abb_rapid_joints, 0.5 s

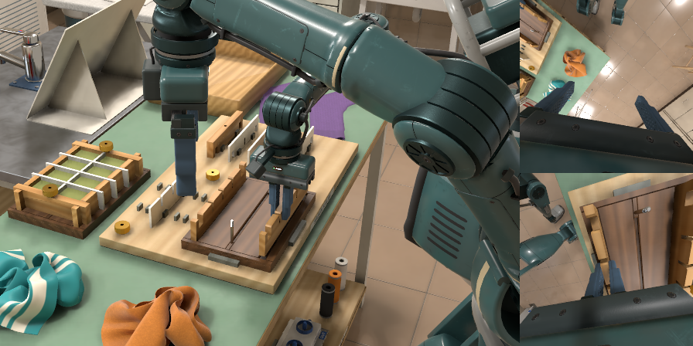R joints 101 77 -110 133 -94 82 -9, 316 -293 90, -1 0 -100, 90 -43 -1, 11. L joints 146 13 -127 64 -35 101 -142, 469 117 447, 0 0 -100, 0 100 0, 110. Torso joints 360. Base. Camera 438 844 867, -6 -85 -52, -100 5 3
T_ROB_R: MoveAbsJ [100.7,77.4,-110.0,133.5,-94.3,81.8,-8.8], vmax, fine, tool0;
T_ROB_R: g_MoveTo 11.3;
T_ROB_L: MoveAbsJ [145.9,13.5,-126.7,63.9,-35.1,101.1,-142.5], vmax, fine, tool0;
T_ROB_L: g_MoveTo 110.0;
Set_torso [359.5];
Set_base [0.0,0.0,0.0];

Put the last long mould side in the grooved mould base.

T_ROB_R: MoveAbsJ [99.4,77.7,-110.6,133.8,-96.7,80.0,-8.7], vmax, fine, tool0;
T_ROB_R: g_MoveTo 0.3;
